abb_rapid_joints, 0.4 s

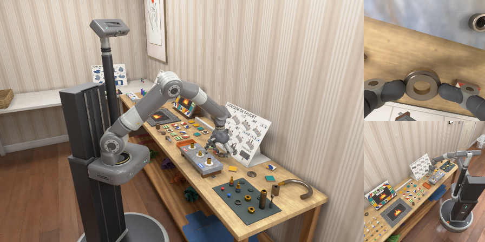R joints -25 41 29 94 -38 51 -101, 479 457 42, 6 11 -99, -89 46 0, 42, tips 0 -37 159, 30 109 169, 0 29 161, -30 111 168. Torso joints 622. Base. Camera 820 -846 822, -39 84 -39, 91 42 -1
MoveAbsJ [-25.5,41.2,29.2,94.3,-38.3,51.1,-101.4], vmax, fine, tool0;
g_MoveTo 42.0;
Set_thumb [0.0,-36.8,159.3];
Set_index [30.3,108.8,169.4];
Set_middle [0.0,28.5,160.8];
Set_ring [-30.3,111.2,167.8];
Set_torso [622.3];
Set_base [0.0,0.0,0.0];

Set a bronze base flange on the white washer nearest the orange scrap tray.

MoveAbsJ [-24.2,31.6,32.9,98.4,-35.8,57.1,-102.8], vmax, fine, tool0;
g_MoveTo 27.3;
Set_thumb [0.0,-24.2,153.5];
Set_index [30.3,104.8,171.6];
Set_middle [0.0,10.7,152.5];
Set_ring [-30.3,99.4,174.4];
